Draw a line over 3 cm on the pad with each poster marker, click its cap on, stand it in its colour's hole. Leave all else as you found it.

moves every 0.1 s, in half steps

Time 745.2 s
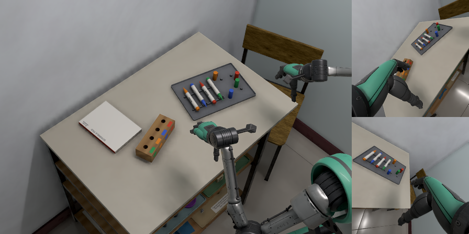C554 R617818522500600500464500593096t515488623i521606624m504606625r487607622l472604602e709788508 L543819458500600501535501406096t515512623i521394624m504394625r487393622l472396602e571828377

hold
B502501502
B506502507
B513504515
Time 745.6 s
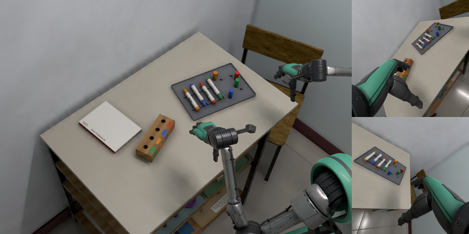C554 R615818522500600500463500593096t515488623i521606624m504606625r487607622l472604602e708788508 L541818457500600501536501407096t515512623i521394624m504394625r487393622l472396602e571828377

L497502503 B520506523
B526509530
B531511536
B535513541
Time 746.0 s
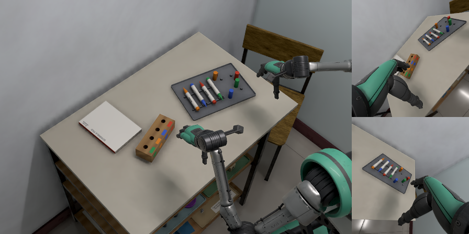C554 R597818524500600500455500589096t515488623i521606624m504606625r487607622l472604602e693788518 L530819454500600501545501410096t515512623i521394624m504394625r487393622l472396602e567828377

R499498498 B538515545
B541516548
B543516550
B543516550
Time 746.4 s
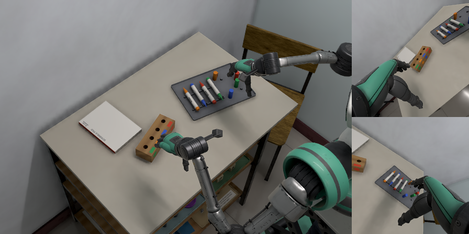C554 R573818525500600500445500583096t515488623i521606624m504606625r487607622l472604602e666788531 L515819447500600501555501416096t515512623i521394624m504394625r487393622l472396602e560828374

B542516549
B540515547
B538514545
B534512540
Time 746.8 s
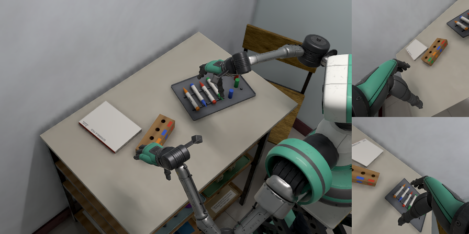C554 R546818522500600500434500575096t515488623i521606624m504606625r487607622l472604602e638788541 L499819437500600501565500424096t515512623i521394624m504394625r487393622l472396602e553828371

B529510534
B523508527
B517506521
B511504513
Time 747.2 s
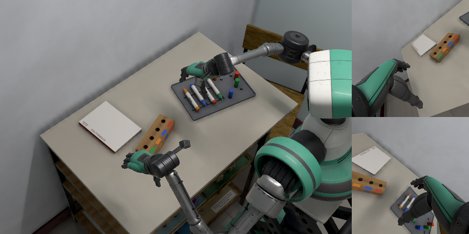C554 R529818518501600500428500569096t515488623i521606624m504606625r487607622l472604602e620788545 L489819430500600501572500430096t515512623i521394624m504394625r487393622l472396602e550828369

hold
hold
hold
hold
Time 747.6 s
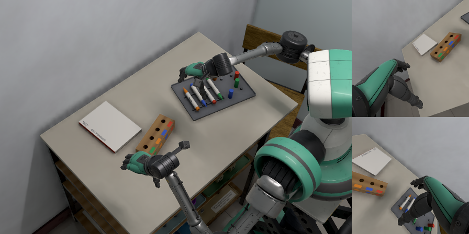C554 R529818518500600500428500569096t515488623i521606624m504606625r487607622l472604602e618788545 L489819429500600501572501431096t515512623i521394624m504394625r487393622l472396602e549828368

hold
hold
R500508500e501488504 L500506500e498508504
R500522500e502476512 L500522500e498528510
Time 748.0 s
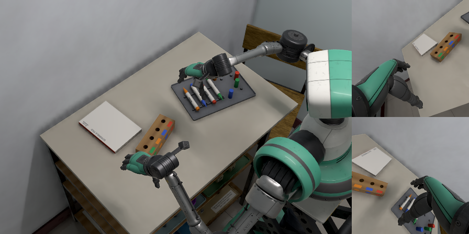C554 R529819518500600500428500569096t515488623i521606624m504606625r487607622l472604602e618787545 L489820429500600501572500431096t515512623i521394624m504394625r487393622l472396602e549828368

R500538500499500498500e500480516 L501538502499500498500e494548515
R498542501e499490514 L498542501e493554516
R498530501500500500500e499490511 L498530501500500500500e493544514
R502508499e502480506 L502510499e495526510
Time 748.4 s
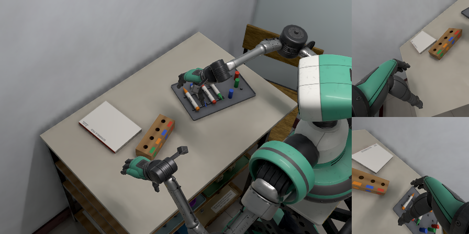C554 R528827518501600500428500569096t515488623i521606624m504606625r487607622l472604602e618784548 L488827429500600500572500431096t515512623i521394624m504394625r487393622l472396602e548838371

Re503480500 L505498496501500502500
L503494497
hold
hold
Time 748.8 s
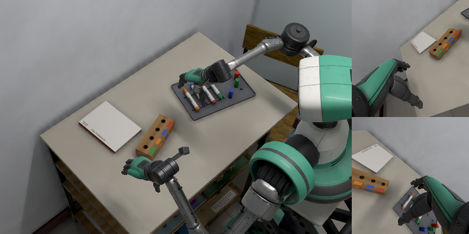C554 R529826518500600500428500569096t515488623i521606624m504606625r487607622l472604602e619782548 L489826429500600501572501431096t515512623i521394624m504394625r487393622l472396602e548839372

hold
hold
Ri501500500r500494501l500499500
Ri502500500m501500500r500467498l502482507
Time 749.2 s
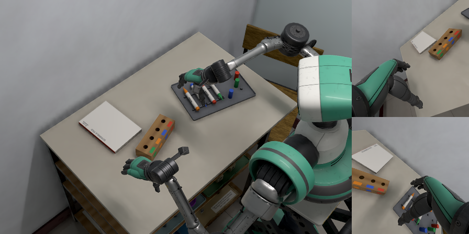C554 R529826518501600500428500569096t515488623i522605624m504606625r487603622l472603603e619782548 L489827429500600501572501431096t515512623i521394624m504394625r487393622l472396602e548839372

Rm502500500r502438474l505451500
Ri502500500m502500500r502444453l507437475
Rr503468451l505454452
Rr502492471l503482460
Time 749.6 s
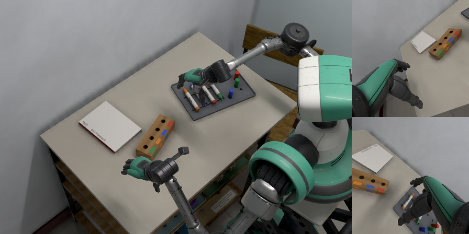C554 R529826518501600500428500569096t515488623i524605624m506606625r490540575l479537572e619782548 L489827429500600501572501431096t515512623i521394624m504394625r487393622l472396602e548839372

Rr500499490l501500479
Rl501500496
Rr500500498l501500498
R500502497496500501500r500500498l500500498
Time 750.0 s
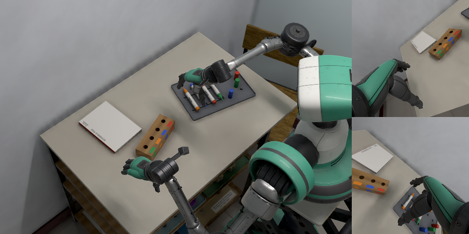C554 R529826518501600500428500569096t515488623i524605624m506606625r490540569l479538561e619782548 L489827429500600501572501431096t515512623i521394624m504394625r487393622l472396602e548839372

R499506490488500502500r500500498l500501499
R499510480480500504500r500500498l500501499e506510508
R498512470470500505500e508514509
R496514461458500506500e514518514
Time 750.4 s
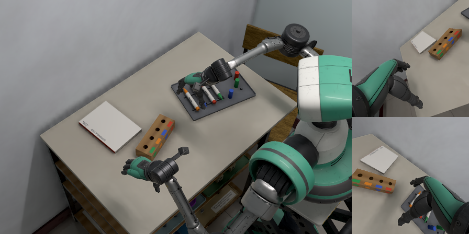C554 R528828513498599484427510568096t515488623i524605624m506606625r490540567l479539560e620784549 L489827429500600501572501431096t515512623i521394624m504394625r487393622l472396602e548839372

R494510453450502508500r500501499e520524517
R495504444440504509500e520528517
R494494440430506510500e524534519
R492480441421510512500e528538521
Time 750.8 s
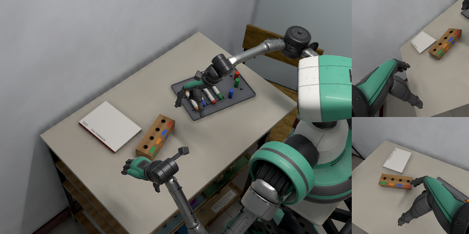C554 R527829501492586449428530563096t515488623i524605624m506606625r490540566l479539560e623789552 L489827429500600501572501431096t515512623i521394624m504394625r487393622l472396602e548839372

R490462445412516514500e535542523
R491442455402522514500e541544523
R487422475395528512500e545548522
R484404503388532510500e548550520
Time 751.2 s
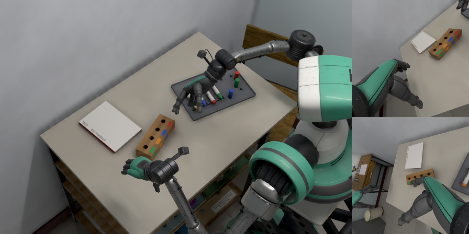C554 R523813491473528408433563539096t515488623i524605624m506606625r490540566l479539560e631798557 L489827429500600501572501431096t515512623i521394624m504394625r487393622l472396602e548839372

R481394537383538510500e552552519
R481390576377546509500e558552516
R486394614368550504500e558554514
R492406640354550495500e556552508
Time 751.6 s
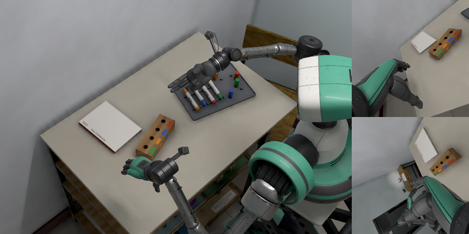C554 R519792504449460424436576504096t515488623i524605624m506606625r490540566l479539560e641807560 L489827429500600501572501431096t515512623i521394624m504394625r487393622l472396602e548839372

R499430645342542484500
R503456628332528474500
R506484600322510469500
R503506578320498469500
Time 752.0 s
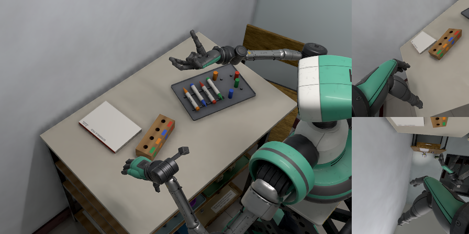C554 R518781533428431509442552437096t515488623i524605624m506606625r490540566l479539560e648816560 L489827429500600501572501431096t515512623i521394624m504394625r487393622l472396602e548839372

R503520568323494474500
R508520577336502479500
R516510596357514482500
R526496614381526483500e503498500
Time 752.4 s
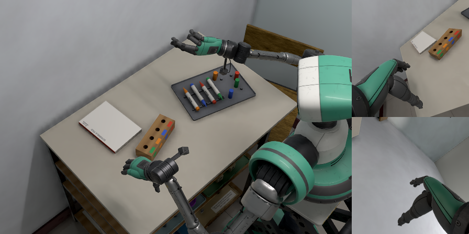C554 R520787555424498565440465428096t515488623i524605624m506606625r490540566l479539560e649822558 L489827429500600501572501431096t515512623i521394624m504394625r487393622l472396602e548839372

R539486624402534480500e502486506
R553484615415536477500e502478509
R564488595426530474500e503472513
R569496570430524473500e507474512
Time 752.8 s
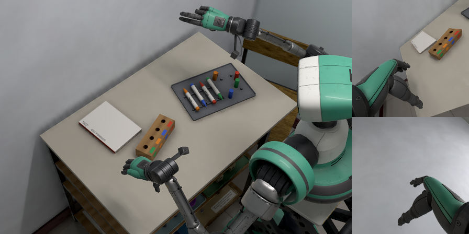C554 R532787577443549566421447471096t515488623i524605624m506606625r490540566l479539560e650818559 L489827429500600501572501431096t515512623i521394624m504394625r487393622l472396602e548839372

R572514549433520470500e509480511
R577530532436518470500e514486507
R582554525437520469500e522498505
R585570523439524471500e527504501
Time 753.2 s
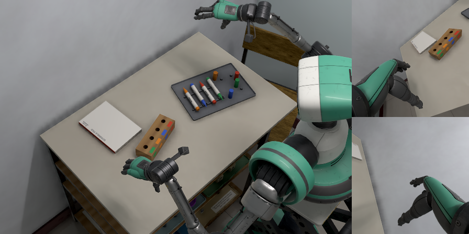C554 R548796582465583542409459506096t515488623i524605624m506606625r490540566l479539560e653816561 L489827429500600501572501431096t515512623i521394624m504394625r487393622l472396602e548839372

R582580520441526471500e528512500
R579580517447528471500e528512500
R574576513456530472500e527514498
R566566510462528474500e524512498
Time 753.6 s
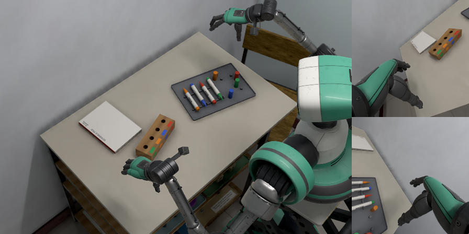C554 R565812584488598515408483535096t515488623i524605624m506606625r490540566l479539560e660819561 L489827429500600501572501431096t515512623i521394624m504394625r487393622l472396602e548839372

R556554505469524479500e520510496
R547542503477520482500
R533528501484514487500
R518516500491508492500
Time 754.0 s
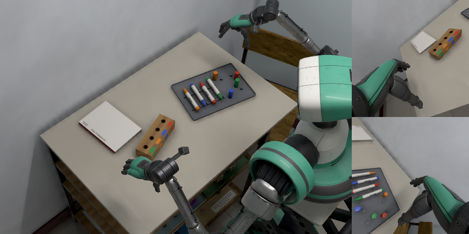C554 R574820584499600501412499547096t515488623i524605624m506606625r490540566l479539560e664820560 L489827429500600501572501431096t515512623i521394624m504394625r487393622l472396602e548839372

R508506501
hold
hold
hold
Rt500505501i500492501m500495500 L508502522500494500500t500495501i500505501m500505500r500505500l500503502e498490488
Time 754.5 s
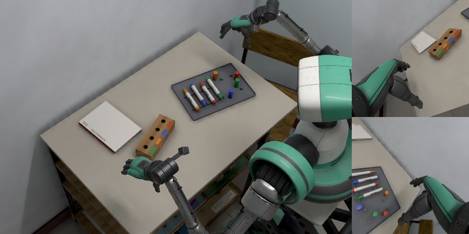C554 R575820584500600500412500548096t515488623i524605624m506606625r490540566l479539560e664820560 L489827429500600501572501431096t515512623i521394624m504394625r487393622l472396602e548839372

Rt500510501i500486501m500489500 L517506545500488500500t500490501i500510501m500511500r500511500l500508504e495480481
Rt500511501i500486501m500488500 L526510562500482500500t500489501i500512501m500512500r500512500l500509505e490476485
Rt500513500i500489500m500488500 L528510571500480500500t500487500i500512500m500512500r500512500l501508504
Rt500512500i500489500m500488500 L533512582501478502500t500488500i500511500m500512500r500512500l501507503
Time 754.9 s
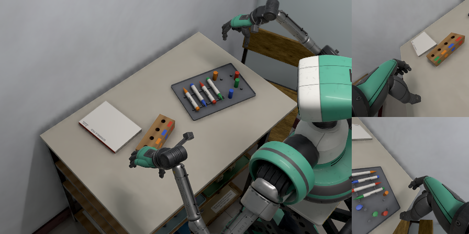C554 R575820584500600500412500548073t515502624i524588626m506592625r490540566l479539560e664820560 L494829442500600500580500441074t515498624i521409626m504408625r488408622l472405607e546835369

Rt500513500i500489500m500488500 L536514593503476500500t500488500i500511500m500512500r500512500l501509502
Rt500514500i500489500m500488500 L538514598503474500500t500487500i500511500m500512500r500512500l500512502
Rt500512500i500488500m500488500 L537514600503472500500t500488500i500512500m500512500r500512500l500512500
Rt500510500i500489500m500488500 L537514597503472500500t500490500i500512500m500512500r500512500l500511500e437472568
